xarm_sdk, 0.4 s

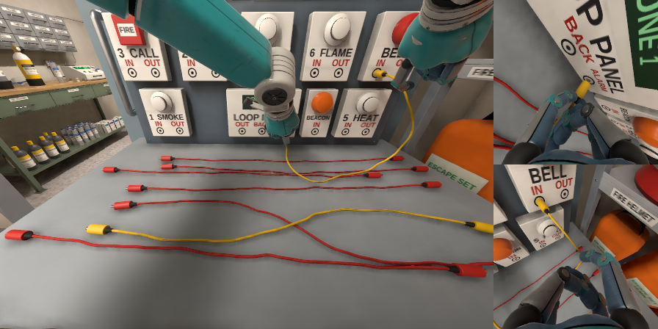R 501 -314 221, 58 -55 -60, -81 -34 -47, 0, tips 0 23 79, 17 0 124, 0 -5 96, -17 0 123. L 613 -105 66, 64 -27 -72, 77 22 60, 0, tips 0 -23 79, 6 0 124, 0 6 96, -10 0 125. Base. Head 0 32. Camera 166 0 244, 85 0 -53, 0 -100 0
right.set_servo_cartesian([501.0, -314.2, 220.8, -142.0, -40.3, -93.9])
right.set_gripper_position(0)
right.move_thumb(0.0, 23.4, 79.3)
right.move_index(16.7, 0.0, 123.7)
right.move_middle(0.0, -5.4, 96.2)
right.move_ring(-16.6, 0.0, 123.3)
left.set_servo_cartesian([613.3, -105.4, 65.8, 140.0, 20.4, 89.5])
left.set_gripper_position(0)
left.move_thumb(0.0, -23.5, 79.4)
left.move_index(6.0, 0.0, 124.0)
left.move_middle(0.0, 5.6, 96.0)
left.move_ring(-10.0, 0.0, 124.8)
base.move(0.0, 0.0, 0.0)
head.move(0.0, 31.9)

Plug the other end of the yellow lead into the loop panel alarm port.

right.set_servo_cartesian([501.1, -314.2, 220.7, -142.0, -40.3, -93.9])
right.move_thumb(0.0, 23.4, 85.4)
right.move_index(17.4, 0.0, 123.0)
right.move_middle(0.0, -11.3, 86.6)
right.move_ring(-16.8, 0.0, 123.4)
left.set_servo_cartesian([626.2, -105.0, 67.1, 139.7, 20.4, 89.8])
left.move_thumb(0.0, -23.5, 83.5)
left.move_index(-2.5, 0.0, 119.4)
left.move_middle(0.0, 11.8, 86.0)
left.move_ring(-3.0, 0.0, 121.5)
base.move(-0.2, 0.0, 0.0)
